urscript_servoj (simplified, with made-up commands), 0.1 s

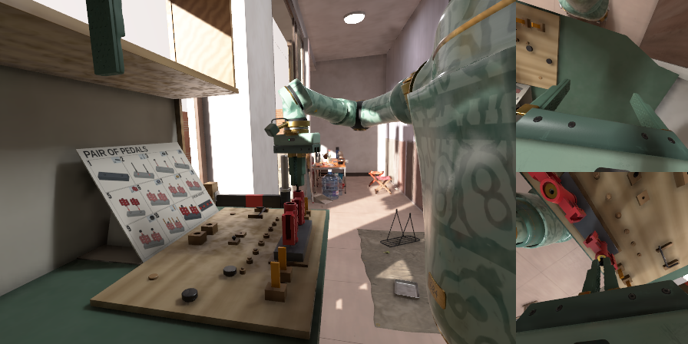R joints 82 75 -65 133 133 -122 -148, 372 -312 956, 0 0 -100, 92 -39 0, 8. L joints 136 51 -99 101 163 -131 99, 460 268 1141, 0 0 -100, 0 100 0, 110. Torso joints 267. Base. Camera 299 397 1078, 24 -96 -13, -97 -24 -5
right: servoj([1.4358, 1.3047, -1.1420, 2.3164, 2.3225, -2.1233, -2.5875])
right: rq_move(236)
left: servoj([2.3803, 0.8947, -1.7349, 1.7645, 2.8485, -2.2839, 1.7239])
left: rq_move(0)
set_torso([0.267])
set_base([0.000, 0.000, 0.0000])

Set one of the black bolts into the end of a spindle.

right: servoj([1.4157, 1.3103, -1.1413, 2.3189, 2.2965, -2.1047, -2.6030])
right: rq_move(238)
set_base([0.000, 0.000, -0.0002])
